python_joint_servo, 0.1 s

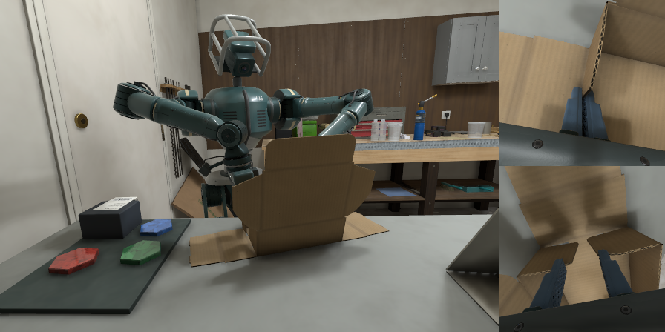R joints 98 32 -113 92 -80 65 -29, 491 -121 84, 1 12 -99, -100 9 0, 42. L joints 94 29 -122 106 -131 56 -88, 508 112 25, 50 -4 -87, -7 -100 0, 3. Torso joints 426. Base. Camera 1067 -289 331, -93 29 -20, 31 95 -4
right.servo_j([1.718, 0.554, -1.971, 1.608, -1.388, 1.141, -0.499])
right.gripper.move(0.042)
left.servo_j([1.635, 0.513, -2.137, 1.846, -2.281, 0.970, -1.538])
left.gripper.move(0.003)
torso.move(0.426)
base.move(0.000, 0.000, 0.000)

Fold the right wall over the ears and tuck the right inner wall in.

right.servo_j([1.719, 0.552, -1.968, 1.599, -1.373, 1.158, -0.510])
right.gripper.move(0.044)
left.servo_j([1.624, 0.512, -2.140, 1.834, -2.289, 0.956, -1.541])
left.gripper.move(0.000)
